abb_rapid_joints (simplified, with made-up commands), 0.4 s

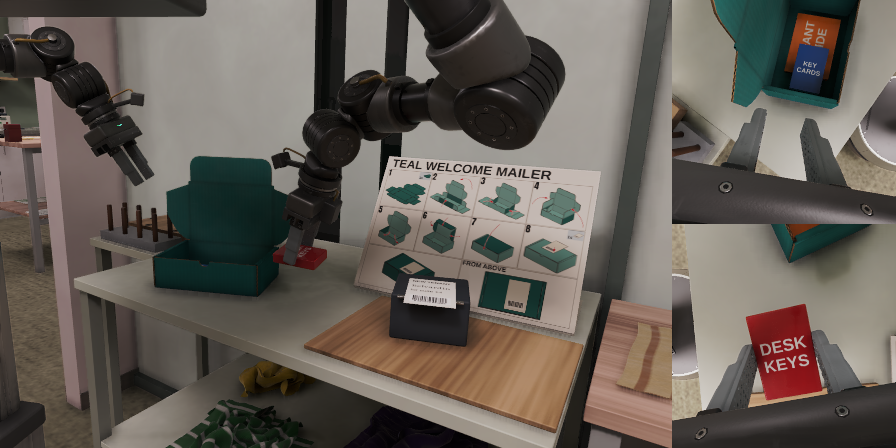R joints 28 44 -55 112 -64 -40 48, 408 -211 122, 22 29 -93, 96 -23 16, 52. L joints 48 34 -52 92 -72 -19 34, 548 162 216, 18 -48 -86, -98 -2 -19, 34. Torso joints 945. Base. Camera -385 -404 350, 96 16 -22, 17 -99 3
T_ROB_R: MoveAbsJ [28.1,43.5,-55.0,112.1,-63.7,-40.5,48.5], v10, fine, tool0;
T_ROB_R: g_MoveTo 52.1;
T_ROB_L: MoveAbsJ [47.9,34.3,-51.5,91.8,-72.0,-18.8,33.9], v10, fine, tool0;
T_ROB_L: g_MoveTo 33.8;
Set_torso [945.1];
Set_base [0.0,0.0,0.0];

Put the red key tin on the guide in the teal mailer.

T_ROB_R: MoveAbsJ [42.4,24.3,-59.9,86.8,-70.4,-35.7,38.4], v400, fine, tool0;
T_ROB_R: g_MoveTo 48.3;
T_ROB_L: MoveAbsJ [58.9,33.2,-58.3,79.6,-71.2,6.0,35.5], v200, fine, tool0;
Set_base [-0.1,0.0,0.0];
